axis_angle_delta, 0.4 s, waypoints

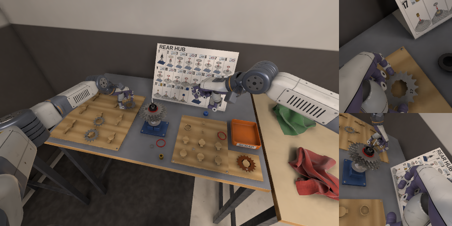R 591 -2 198, 11 18 -98, 48 85 21, 30, tips 16 16 107, 16 78 108, 6 43 74, -10 40 66, -22 39 60. L 700 381 19, -4 -21 -98, -99 10 2, 40, tips 15 -9 115, 15 -84 116, 6 -44 64, -10 -41 57, -22 -41 52. Base. Head 13 45. Camera 130 19 596, 68 16 -71, 23 -97 0

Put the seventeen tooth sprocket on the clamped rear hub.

right position: -0.1 0.0 0.1; rotation: -0.05 0.61 -0.79 0.9; gripper: 3.0; thumb: 0.0 0.0 0.0; index: 0.0 0.0 0.0; middle: 0.0 0.1 -0.1; ring: 0.0 0.0 0.0; little: 0.1 0.0 -0.1
left position: -1.5 -2.4 8.0; rotation: 0.39 -0.89 0.23 0.4; gripper: 2.5; thumb: 0.1 -1.7 -0.3; index: 0.2 1.8 -0.4; middle: 0.0 0.0 -0.1; ring: 0.0 -0.1 -0.1; little: 0.0 0.0 0.0
base: -0.1 0.0 0.0
